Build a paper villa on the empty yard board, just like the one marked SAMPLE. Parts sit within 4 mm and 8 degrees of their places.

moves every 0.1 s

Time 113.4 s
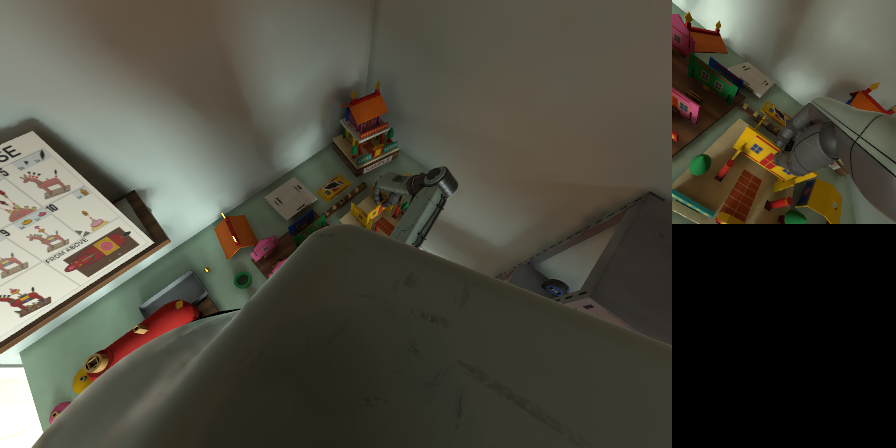C560 R540692389493600505429491570000t520547648i530566650m508565650r487551568e522644298 E434561

R500505500t500513496m499493497r500501499
R500505499
R500505499
R500505500
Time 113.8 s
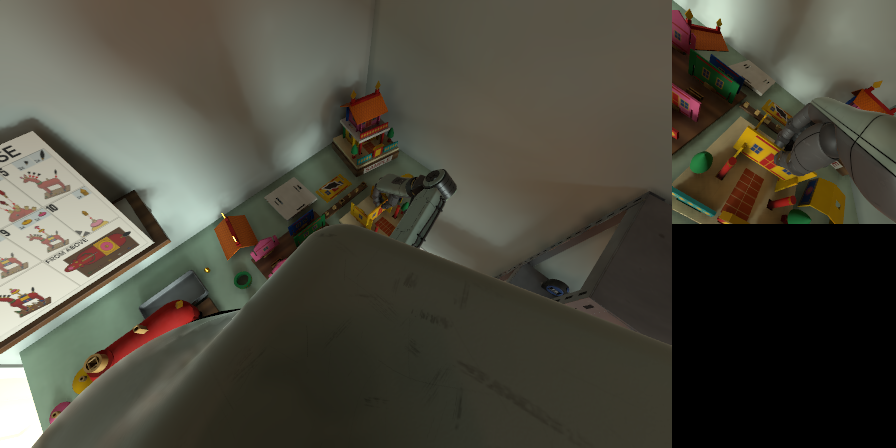C560 R540695389493600505429491570000t519547648i530566650m507565650r487552567e521644298 E434561

R500505500
R500505500
R500506500
R500505500
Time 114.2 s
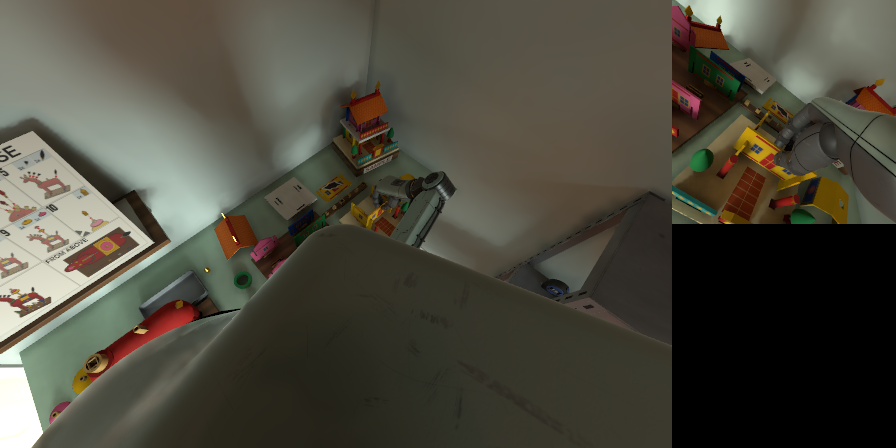C560 R540697389493600505429491570000t519547648i530566650m507565650r487552567e522644298 E434561

R500505500
R500505500
R499505500
R500505500
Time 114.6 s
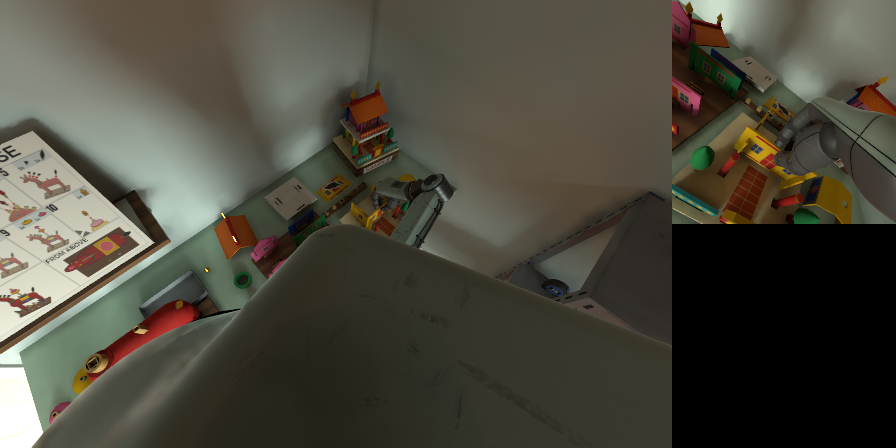C560 R540699389493600505429491570000t519547648i530566650m507565650r487552567e521644298 E434561

R500505499
R500505499
R500505500
R500505500
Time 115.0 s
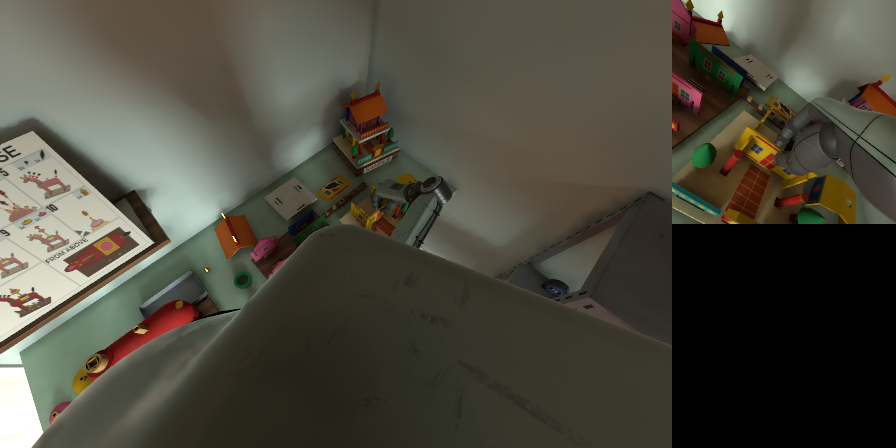C560 R540702389493600505429491570000t519547648i530566650m507565650r487552567e522644298 E434561

R500505500
R500505500
R500505500
hold
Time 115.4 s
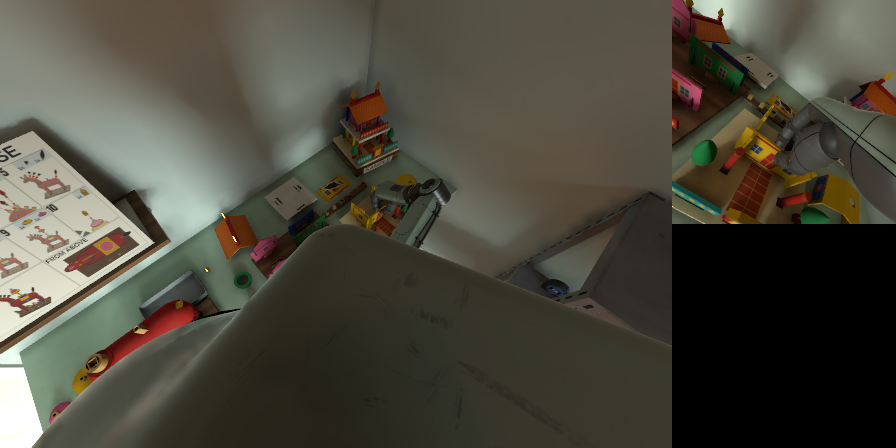C560 R540704390493600505429491570000t519547648i530566650m507565650r487552567e522644298 E434561

hold
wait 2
Rt500510496i499495498m500495497
R500501500t500503499i500498499m500498499
Rt500499500i500501500m500501500
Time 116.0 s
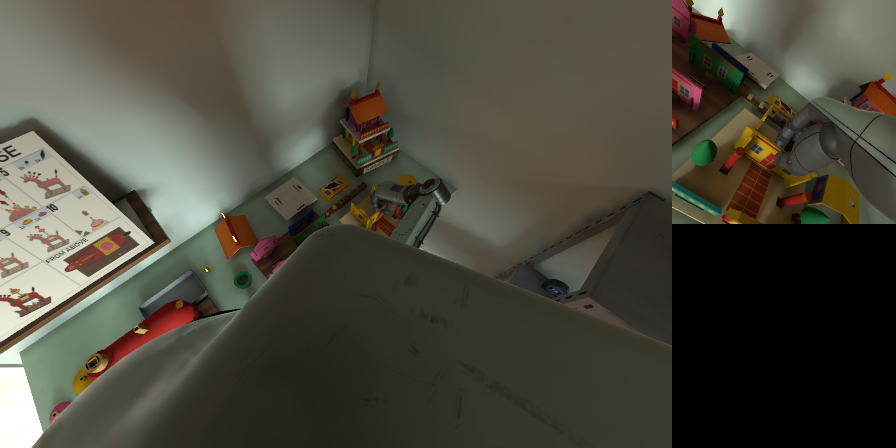C560 R540704390493600505429491570000t519547648i530566649m508565649r487552567e522644298 E434561

hold
R499500499t500499500i500501500m500501500
Ri500501500m500501500
R500500500t500497500i500503500m500503500
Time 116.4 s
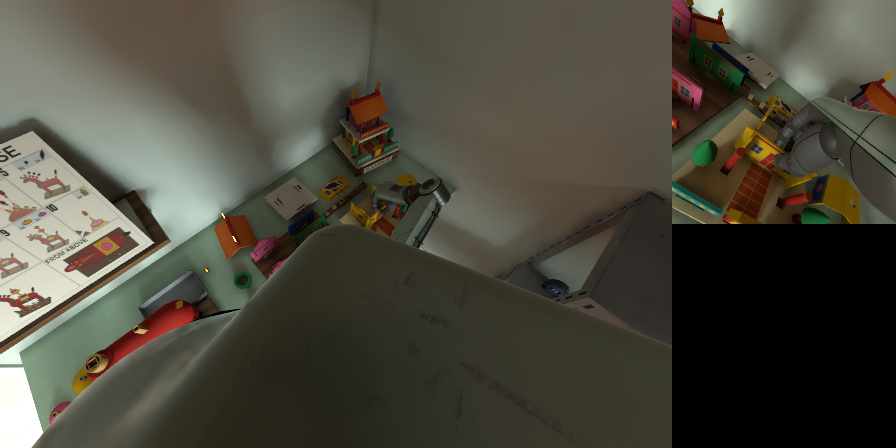C560 R540704389493600505429491570004t519545649i530568650m508567650r487552567e521644298 E434561

Rt500495500i500505500m500506500r500499504
Rr500497507
Rr500497508
R500498500r500499507
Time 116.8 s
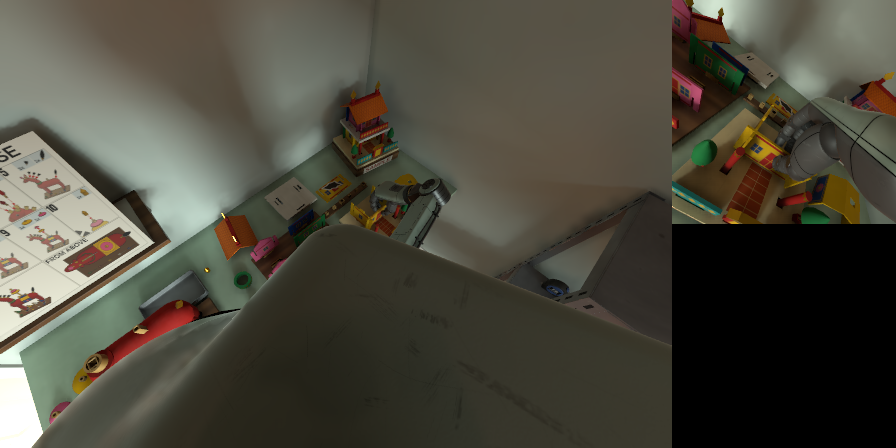C560 R540704389493600505429491570013t519540649i530572650m508573650r487549575e522644298 E434561

R499488499r500500505
R496479498r500500503
R480479495m501500500r500500502
R463484491
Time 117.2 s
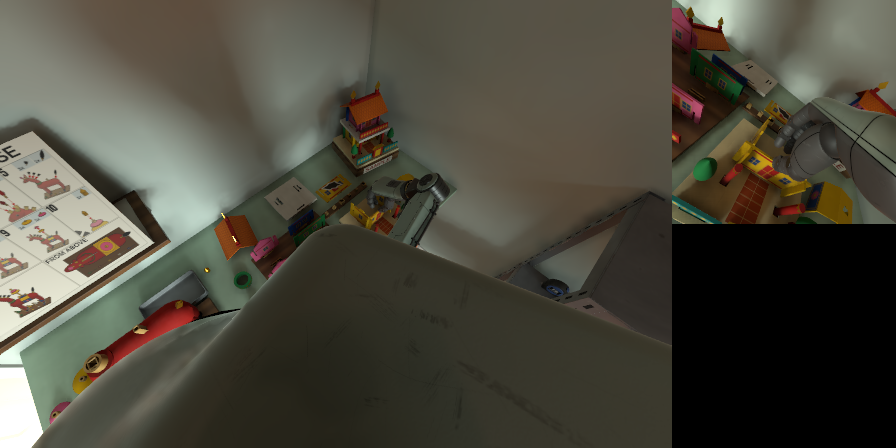C560 R534696388493600505429491570014t519540649i530572650m508573650r487549579e519646296 E434561

R453490489r500500501
R450494488499501500500
R450498488499501500500
R451499488500501500500
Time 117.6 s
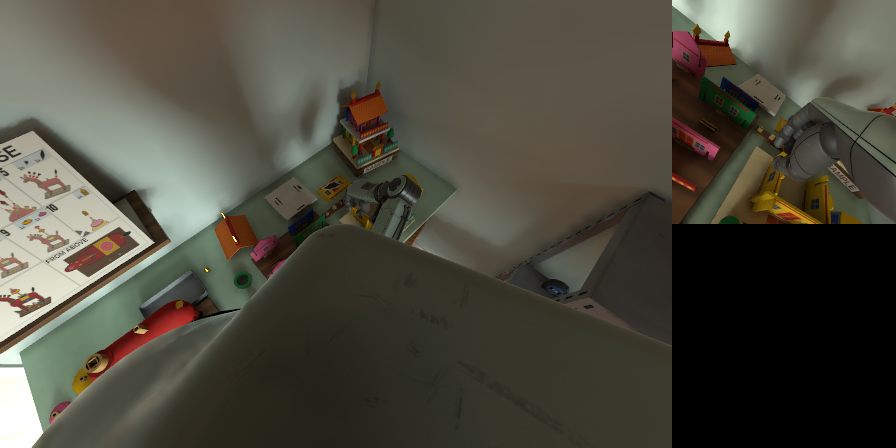C560 R513694383494600505430492571014t519540649i530572650m509573650r487549580e507654287 E434561

R451500488
R451500488500501500500
R451501488
R451502488500501500500
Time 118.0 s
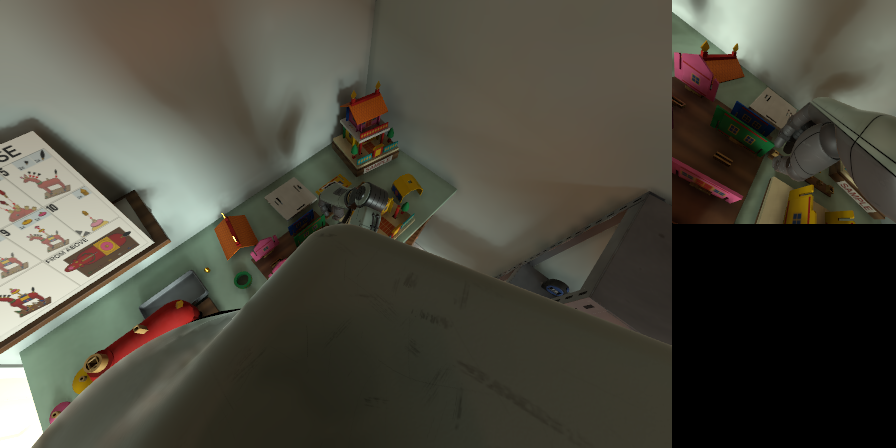C560 R492694377495600505431493572014t519540649i530572650m509573650r487549580e497659277 E434561

R452504488
R455506488
R467510491
R481513495
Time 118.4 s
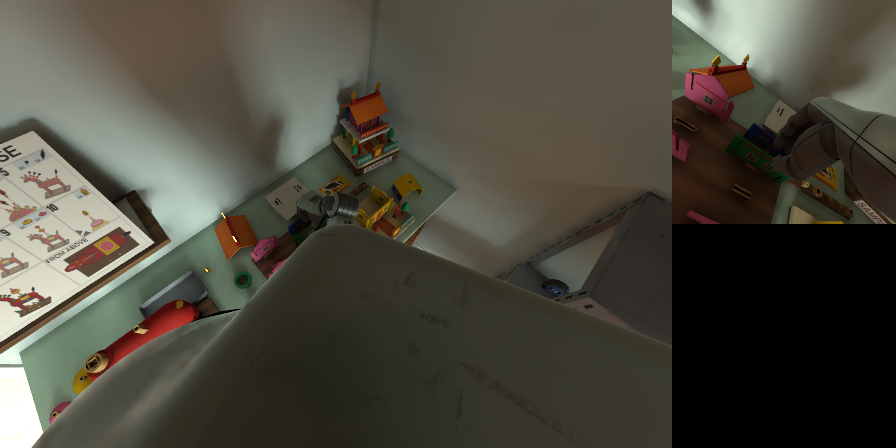C560 R475697373496600505431493572014t519540649i530572650m509573650r487549580e491661269 E434561

R492510498
hold
hold
hold
R500508500
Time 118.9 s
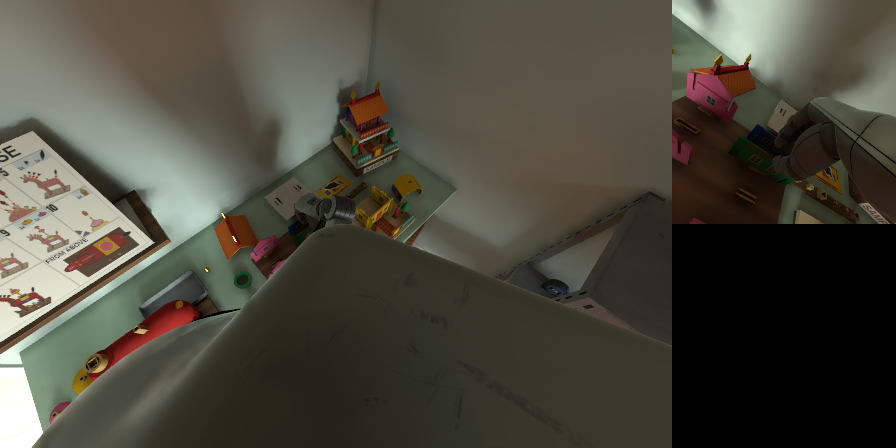C560 R473699372495600505431493572014t519540649i530572650m509573650r487549580e490661268 E434561

R499516501t500501500i500499500m500498500
R499520500t500505500i500496500m500495500
R500517500m500495500
R500510499t500505500i500496500m500495500
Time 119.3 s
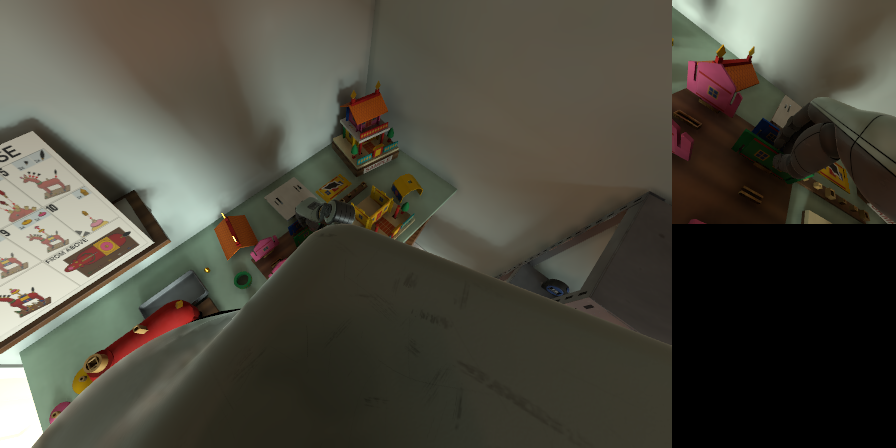C560 R473706373495600505431493572006t519544649i531569650m509568650r487549580e490662267 E434561

Rt500504500i500496500m500495500
R500500500t500504500i500496500m500495500
Rt500499500i500495500m499500500
Rt500504499i500499500m499498499
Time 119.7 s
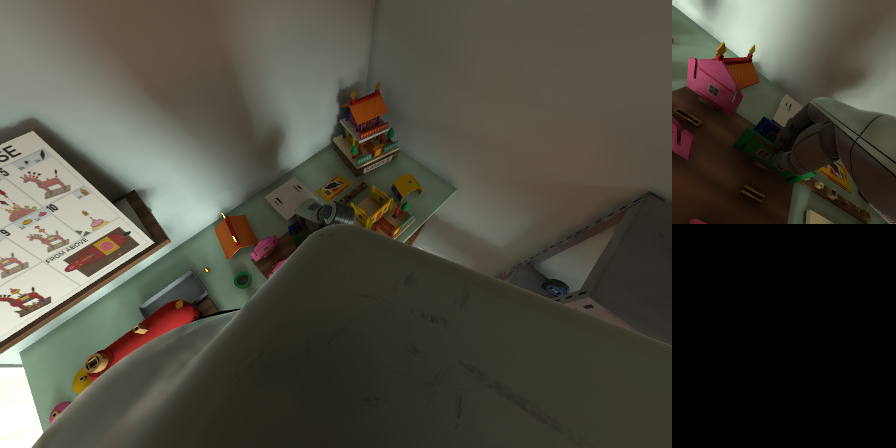C560 R473707373495600505431493572002t519545649i531565650m509565651r487549580e490662267 E434561

Rt501510496i499498498m499495497r500500498
R500498500t502516494i499496497m500492496r500500496
R500488500t502516494i498493497
R502477501m499492496r500500496
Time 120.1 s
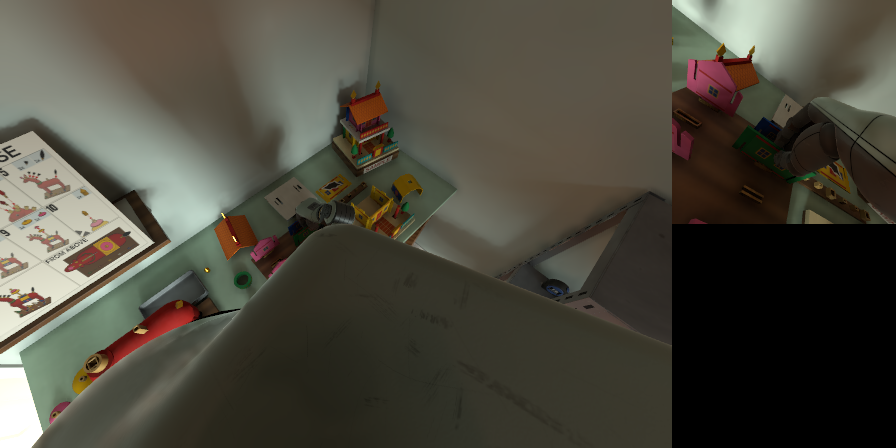C560 R473705373495600505431493572000t520547648i531566649m509565650r487549576e490662267 E434561

R509466505r500500497
R517461509t501514495r500500497
R527464516r500501497
R535472521
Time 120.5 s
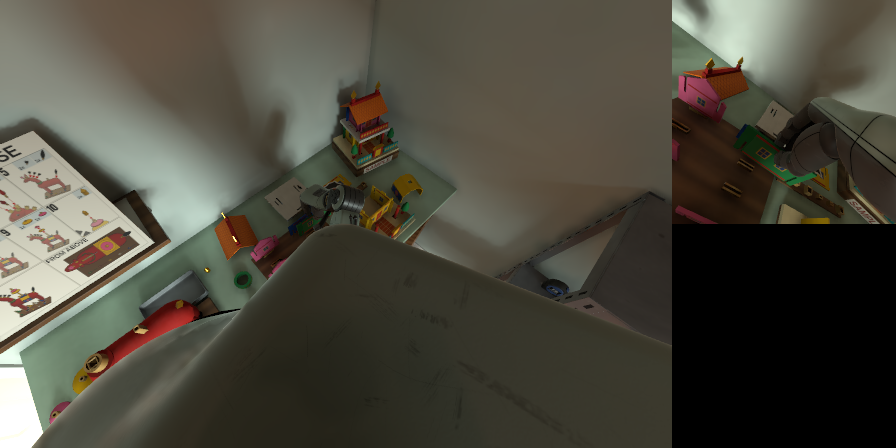C560 R479691376495600506431492572000t519547648i530566650m508565650r487549573e493660274 E434561

R539478523r500501497
R542483524
R543487525500500500500r500501497
R543490525
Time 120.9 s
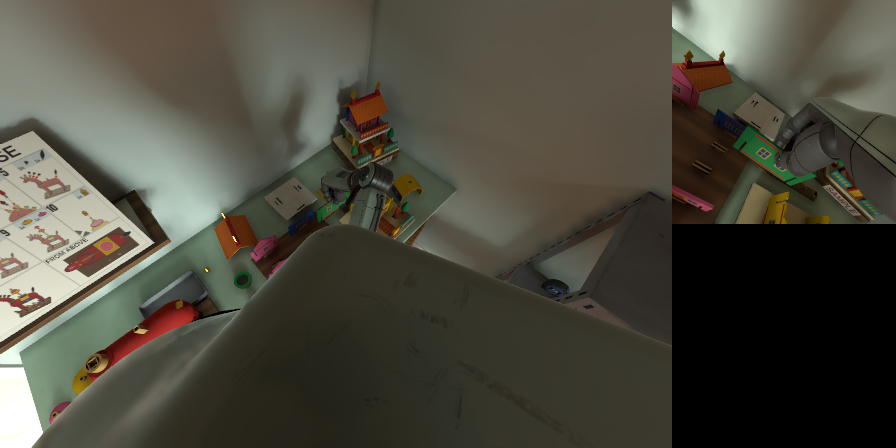C560 R498682387494600505431492572000t519547648i530566650m508565650r487550569e501654288 E434561

R543492525
R543492524
R543494524
R540497523
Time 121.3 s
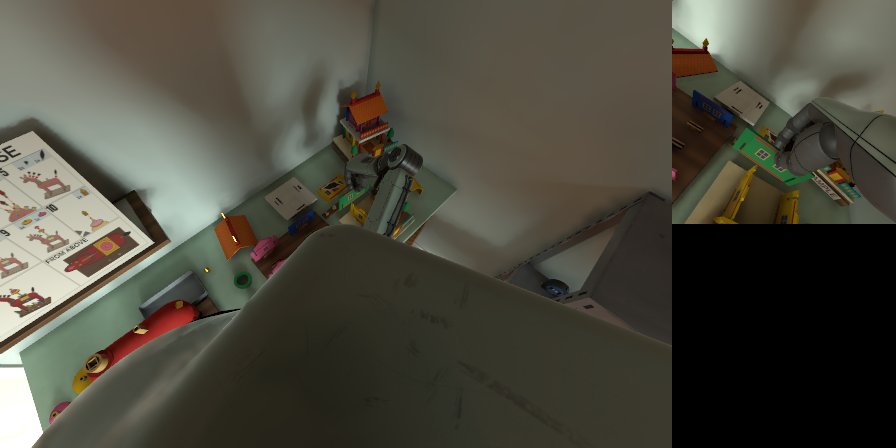C560 R517679398494600505431493572000t519547648i530566650m508565650r487551568e511645301 E434561

R530504517
R518510510
R507508504
hold
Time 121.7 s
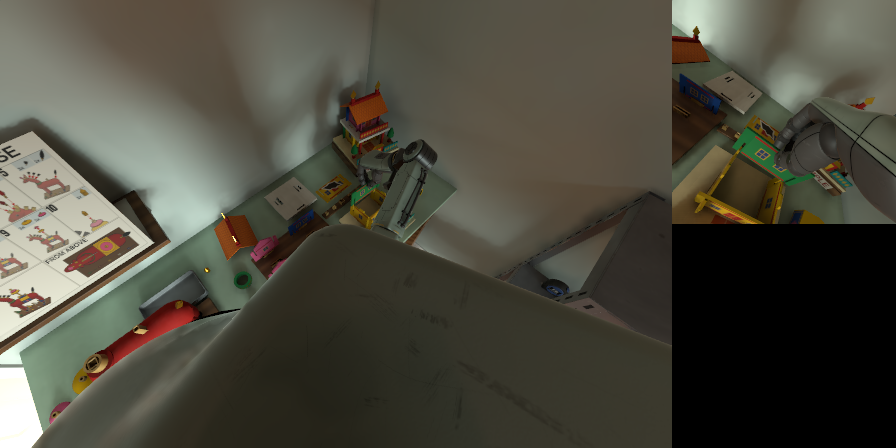C560 R526682404494600505431492572000t519547648i530566650m508565650r487551568e517640306 E434561

hold
hold
hold
R500501500501499500500
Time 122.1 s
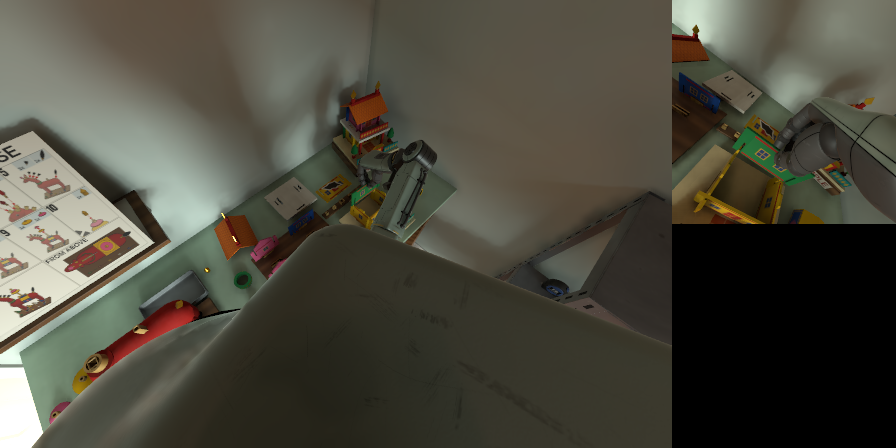C560 R526682404495600505431492572000t519547648i530566650m508565650r487551568e516640306 E434561

R499502501501497500500
R499503501500497500500
R499504501
R500505500
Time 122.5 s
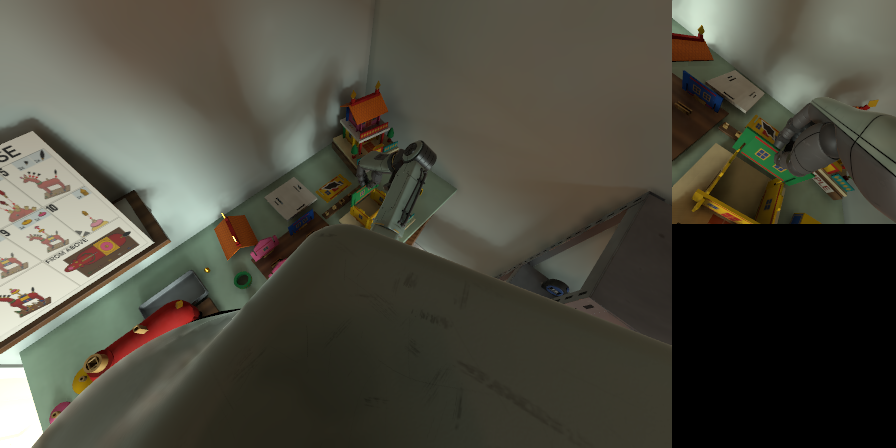C560 R526683404495600506429492570000t519547648i530566650m508565650r487551568e517639307 E434561

R500505500
R500505500t500514496r500501499
R500505500
R500506500
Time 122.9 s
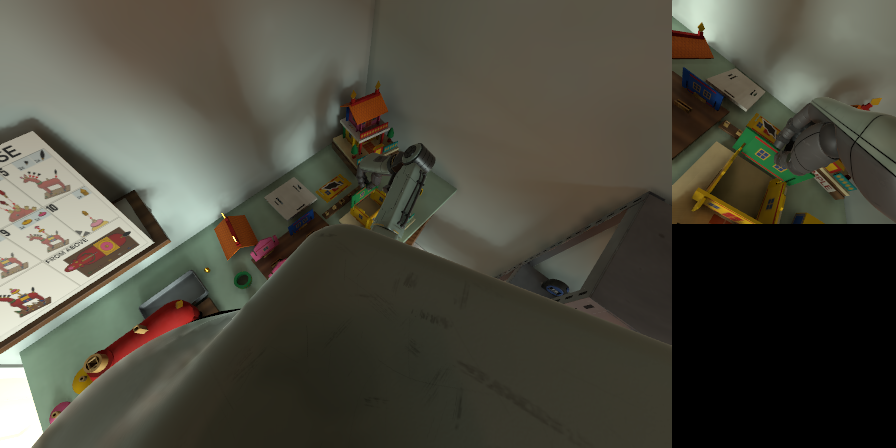C560 R526685404495600506429492570000t519547649i530566650m508565650r487552567e517640307 E434561

R500506499
R500505499
R500505500
R500505500
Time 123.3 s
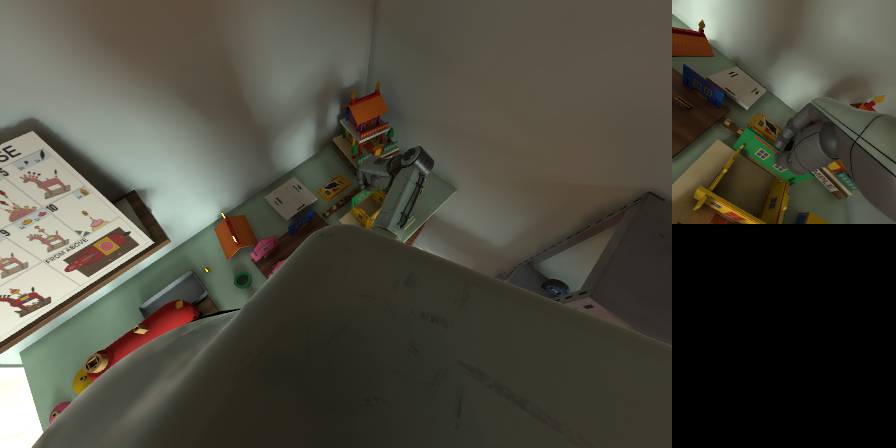C560 R526688404495600506429492570000t519547649i530566650m508565650r487552567e517640306 E434561

R500505500
R500506500
R499506500
R499505500
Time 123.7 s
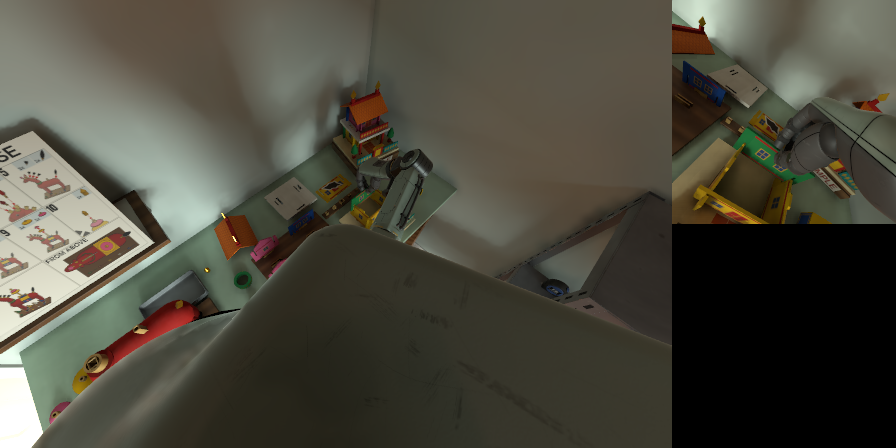C560 R526691404495600506429492570000t519547649i530566650m508565650r487552567e517640306 E434561

R500505500
R500505500
R500505500
R500506499
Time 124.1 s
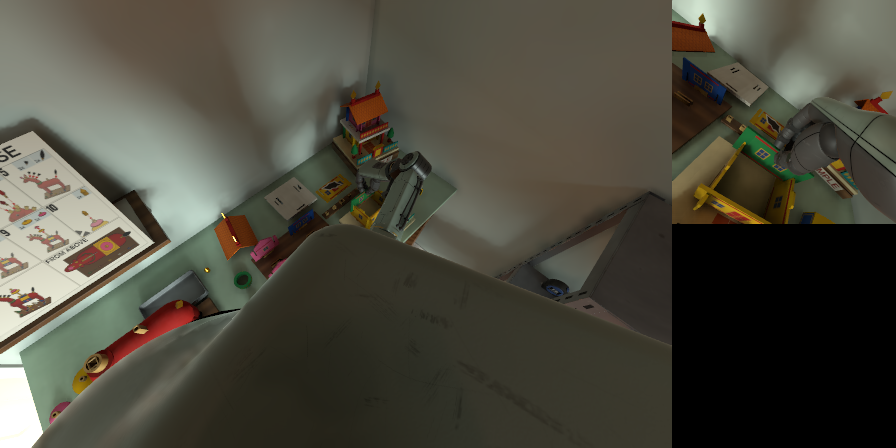C560 R526693404495600506429492570000t519547649i530566650m508565650r487552567e517640306 E434561

R500506499
R499507499
R500500500
R499499499
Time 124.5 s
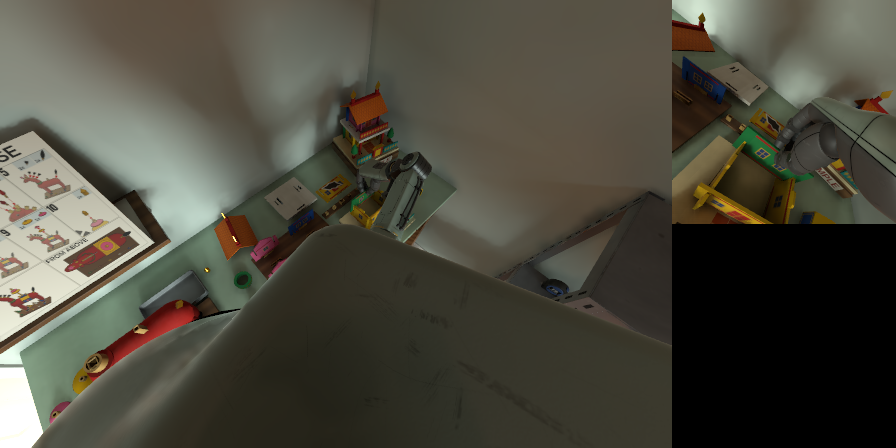C560 R526693405495600506429492570000t519547649i530566650m508565650r487552567e517640307 E434561

hold
hold
hold
hold
hold
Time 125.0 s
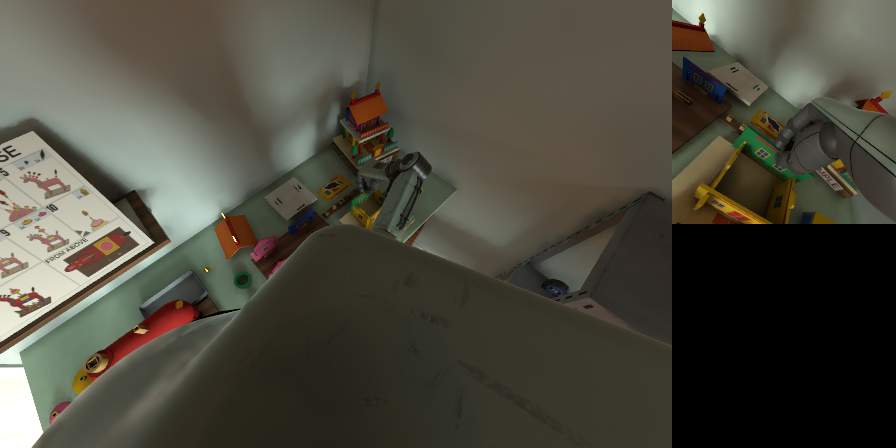C560 R526693404495600506429492570000t519547649i530566650m508565650r487552567e517640306 E434561

R499499499500499499500
R499498499
R499498499500499498500
R500500499500499497500
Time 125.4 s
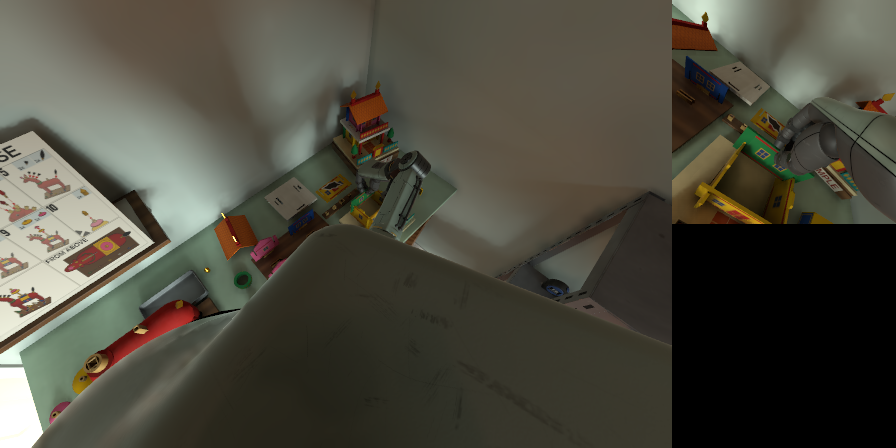C560 R526693404497600506428494569000t519547649i530566650m508565650r487552567e516640306 E434561

R500502499500499498500
R500504500
R500505500
R500505500
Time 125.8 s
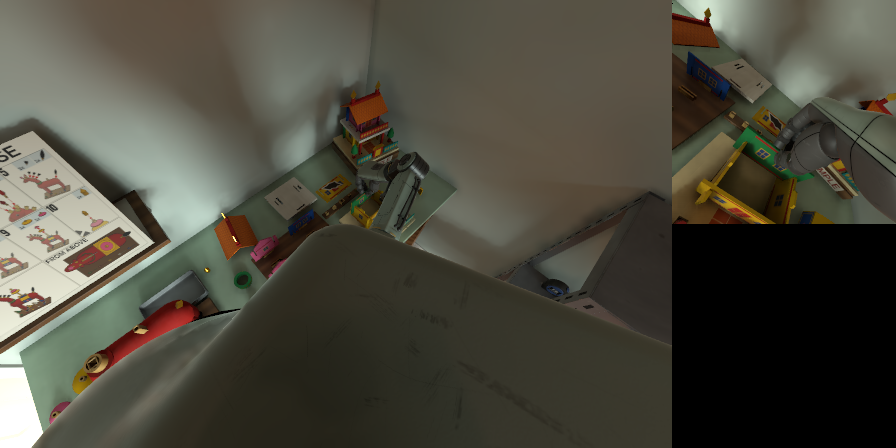C560 R526695404498600505427495568000t519547649i530566650m508565650r487552567e516640306 E434561

R500505500
R500504500
R500504500
R500505500
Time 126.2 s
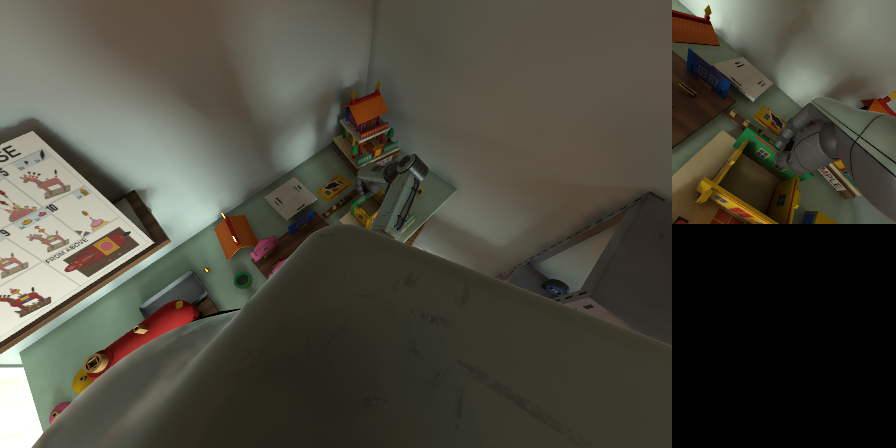C560 R526697404498600506427495568000t519547649i530566650m508565650r487552567e516640306 E434561

R499505500
R499505500
R500505500
R500505500
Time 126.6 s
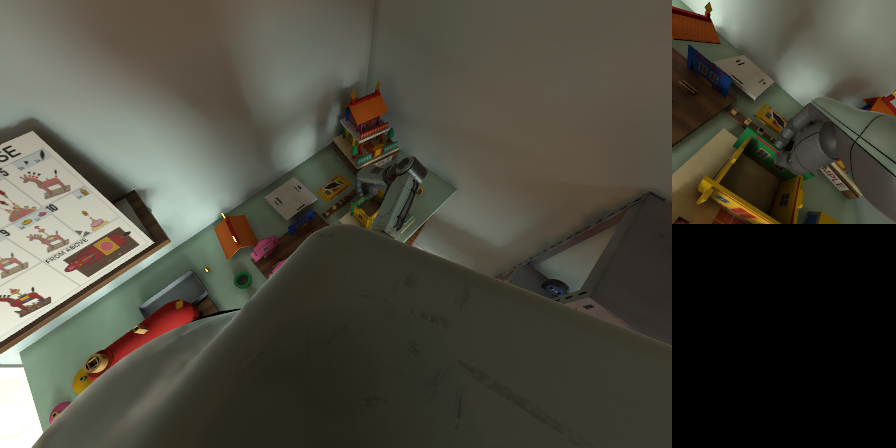C560 R526699404498600505427495568000t519547649i530566650m508565650r487552567e516640306 E434561

R500505500
R500505499
R500505499
R500505500
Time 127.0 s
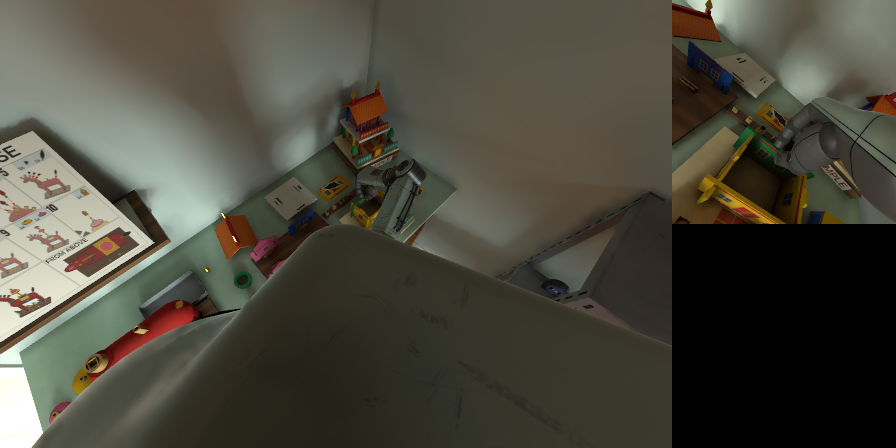C560 R526702404498600506427495568000t519547649i530566650m508565650r487552567e516640306 E434561

R500505500
R500505500
Rt499514495m500493497
hold
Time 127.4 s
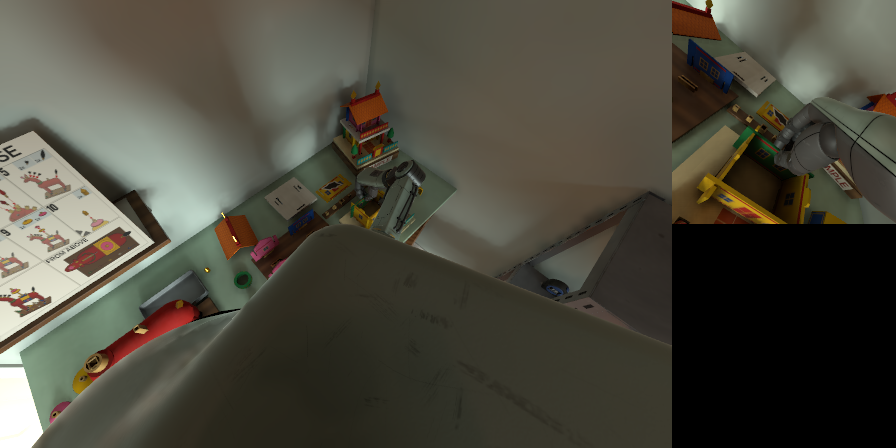C560 R526703404498600506427494568000t519547649i530566650m508565650r487552567e516640307 E434561

hold
Rt500508497i500496498m499495498
R500501500t500501500i500499500m500499500
Rt500499500i500501500m500501500
hold
Rt500500499i500501500m500501500
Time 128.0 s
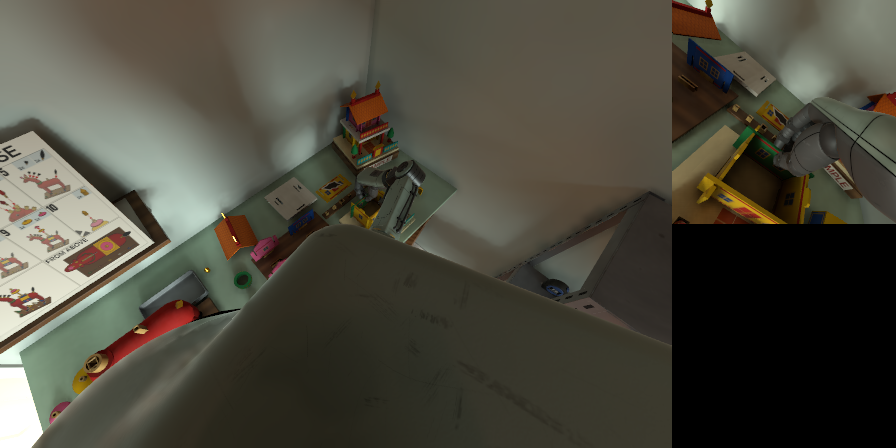C560 R526703404498600506427495568003t519545649i530567650m508566650r487552567e516640306 E434561

Rt500499500i500501500m500501500
Rt500496500i499505500m500504500
Rt500493500i500506500m500506499r500498505
Rt500495500r500498506
